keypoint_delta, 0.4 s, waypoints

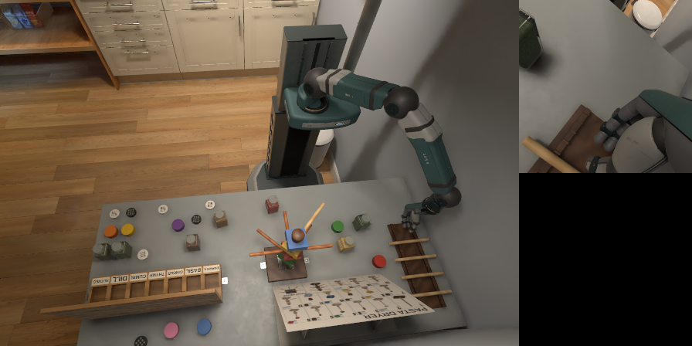R 633 1053 383, -1 82 -57, -5 57 82, 18, tips 15 30 124, 21 63 126, 4 64 125. Base. Camera 1115, 3 86 51, 100 -3 0

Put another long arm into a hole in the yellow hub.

R509509496515498497509503504t500500500i500500499m500500500 B500500500
